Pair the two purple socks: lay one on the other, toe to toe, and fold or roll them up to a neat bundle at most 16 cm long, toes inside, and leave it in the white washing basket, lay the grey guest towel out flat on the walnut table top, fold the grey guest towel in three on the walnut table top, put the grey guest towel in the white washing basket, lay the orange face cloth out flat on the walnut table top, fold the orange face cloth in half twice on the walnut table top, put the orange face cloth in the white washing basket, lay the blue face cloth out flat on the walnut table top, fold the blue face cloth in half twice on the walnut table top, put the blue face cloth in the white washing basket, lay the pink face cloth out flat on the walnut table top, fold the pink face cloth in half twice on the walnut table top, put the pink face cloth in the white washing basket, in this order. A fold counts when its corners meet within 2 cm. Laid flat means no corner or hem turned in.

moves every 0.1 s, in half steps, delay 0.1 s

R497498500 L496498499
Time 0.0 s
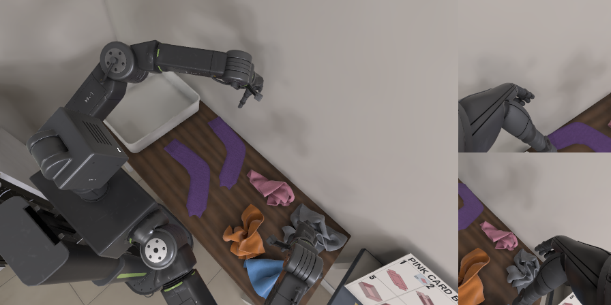C563 R575684271500600500564500577081t513490603i518589604m503589605r489590602l476588586e524675198 L537648374500600500436500423081t513510603i518411604m503410605r489410602l476412586e448619367

B495498498
B483492492
B470485485
B461481480
B460481480
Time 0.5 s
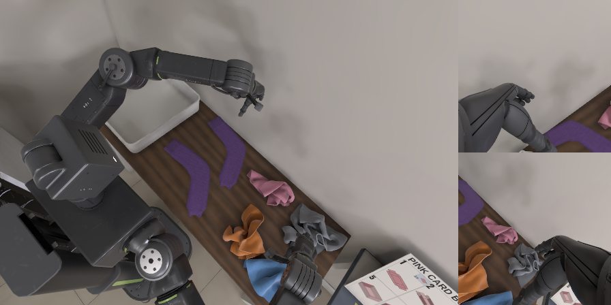C563 R570684249500600501568500574081t513490603i518589604m503589605r489590602l476588586e517675182 L537648353500600500432500426081t513510603i518411604m503410605r489410602l476412586e447619354

B468485484
B483492491
hold
hold
L503504510
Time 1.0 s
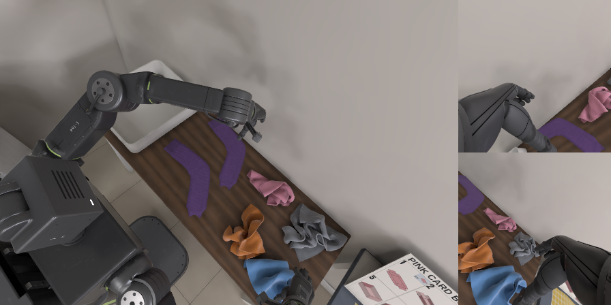C563 R568684242500600500569500572081t513490603i518589604m503589605r489590602l476588586e512674170 L538649347500600499431499428081t513510603i518411604m503410605r489410602l476412586e447619345

hold
hold
hold
hold
hold
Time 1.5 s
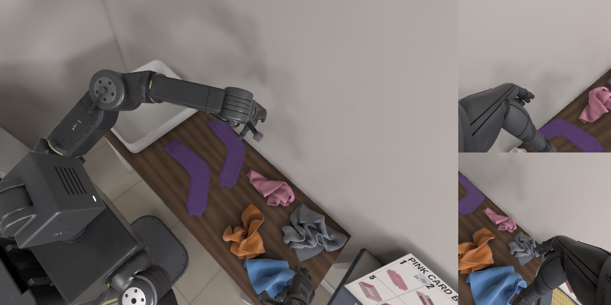C563 R568684240500600501569500572081t513490603i518589604m503589605r489590602l476588586e512674170 L537648344500600500431500428081t513510603i518411604m503410605r489410602l476412586e448619344

hold
hold
hold
hold
L498504499494498498500
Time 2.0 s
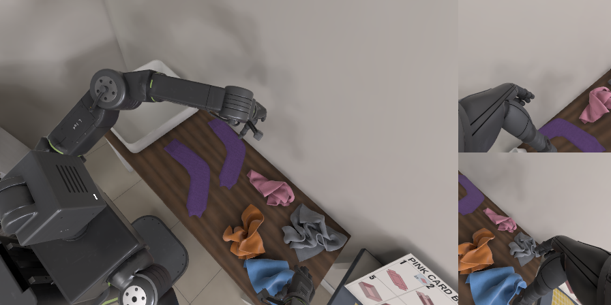C563 R568684240500600500569500572081t513490603i518589604m503589605r489590602l476588586e512674170 L538648345500600500431500428081t513510603i518411604m503410605r489410602l476412586e448619344

L503512492483496492500
L509520482468492486500e497510518
L516528469449486478500e495514526
L520530457430478474500e490522535
L521528446409468470500e487530546
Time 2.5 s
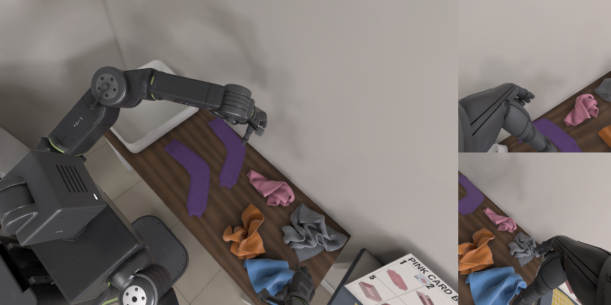C563 R568684240500600500569500572081t513490603i518589604m503589605r489590602l476588586e512674170 L541653339512595473436487424081t513510603i518411604m503410605r489410602l476412586e446622349

L521520443388458472500e483536555
L520506445367446476500e477542563
L517490455348434484500e470550568
L512476474330424495500e465560572
L506466505313418507500e459566572
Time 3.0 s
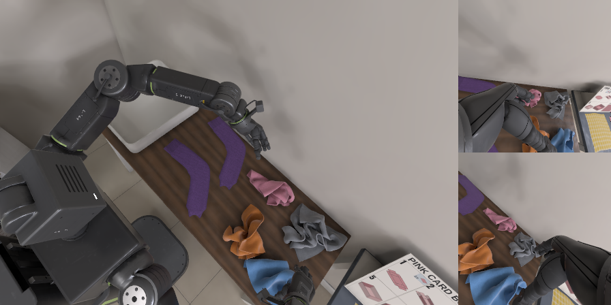C563 R568684240500600500569500572081t513490603i518589604m503589605r489590602l476588586e512674170 L548651326556517419463418457081t513510603i518411604m503410605r489410602l476412586e441631362

L503464542299414522500
L495476582289412535500
L487502616279412544500
L473536640274414551500
L457574654271416551500
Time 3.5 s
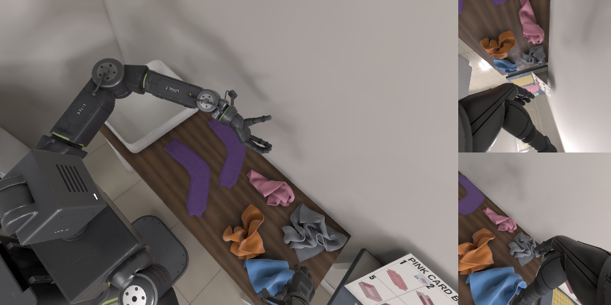C563 R568684240500600500569500572081t513490603i518589604m503589605r489590602l476588586e512675170 L548647346593464498476434572081t513510603i518411604m503410605r489410602l476412586e429646377

L440610656273416550500e425582545
L419644655273410545500e424580537
L395668643284400541500
L374676628307392538500
L359668608342392538500
